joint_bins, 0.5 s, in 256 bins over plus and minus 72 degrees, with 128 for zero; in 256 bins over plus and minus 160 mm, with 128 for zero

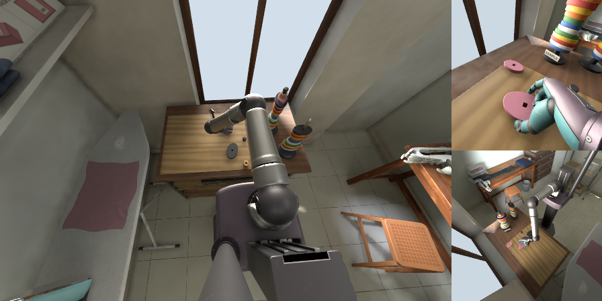R joints -3 87 32 71 74 -64 -4, 652 103 823, 42 7 -91, 17 -98 0, 43, tips 15 8 124, 15 89 125, 7 43 74, -10 40 66, -21 39 60. Torso joints 846. Base. Camera 7 150 1712, 46 -3 -89, -7 -100 0

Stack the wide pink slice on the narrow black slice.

135 114 129 145 129 127 130 69 129 139 126 128 118 127 128 128 124 128 128 124 129 127 125 128 128 128 128
